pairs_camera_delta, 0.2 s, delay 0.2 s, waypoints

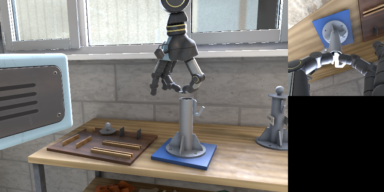R 120 -16 722, 13 94 32, -70 -14 70, 11, tips 0 -19 158, 30 96 176, 0 15 160, -30 95 175. Camera 340, -2 -98 -18

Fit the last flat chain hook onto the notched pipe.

position x=-2 y=+6 z=+1 rotation rx=+0.0 ry=+0.2 rz=-0.1 grip=-11 thumb thumb_x=+0 thumb_y=+6 thumb_z=-4 index index_x=+0 index_y=+1 index_z=+0 middle middle_x=+0 middle_y=-10 middle_z=-5 ring ring_x=+0 ring_y=+0 ring_z=+0
